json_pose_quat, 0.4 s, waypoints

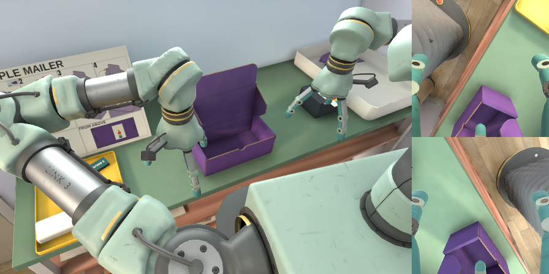R 394 -211 176, 0 0 -100, -64 77 0, 142, tips 0 -83 147, 71 41 147, -71 41 147. L 327 184 174, 0 0 -100, 35 94 0, 142, tips 0 82 147, 71 -41 147, -71 -41 147. Base. Camera -54 230 665, 67 -18 -73, -26 -97 0
{"right": {"position": [0.394, -0.211, 0.176], "rotation": [0.002, 0.338, -0.941, 0.000], "gripper": 0.142, "thumb": [0.000, -0.083, 0.147], "index": [0.071, 0.041, 0.147], "middle": [-0.071, 0.041, 0.147]}, "left": {"position": [0.327, 0.184, 0.174], "rotation": [0.002, -0.177, -0.984, -0.001], "gripper": 0.142, "thumb": [0.000, 0.082, 0.147], "index": [0.071, -0.041, 0.147], "middle": [-0.071, -0.041, 0.147]}, "base": [0.000, 0.000, 0.000]}

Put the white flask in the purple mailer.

{"right": {"position": [0.391, -0.211, 0.177], "rotation": [0.000, 0.338, -0.941, 0.000]}, "left": {"position": [0.325, 0.183, 0.175], "rotation": [0.000, -0.177, -0.984, -0.001]}, "base": [-0.020, -0.004, 0.000]}
